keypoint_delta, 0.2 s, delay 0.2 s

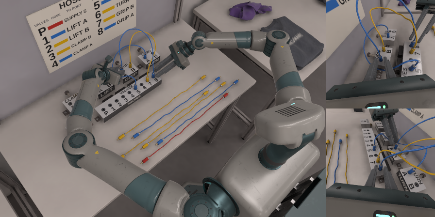R 70 1122 865, -70 67 -25, -33 0 94, 24. L -115 1119 859, 33 66 67, 90 1 -44, 24. Base. Camera 2038, 8 86 50, 100 -9 0

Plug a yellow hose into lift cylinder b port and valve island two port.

R536418512519520506517518505 L481401459490523480491521482 B500500500
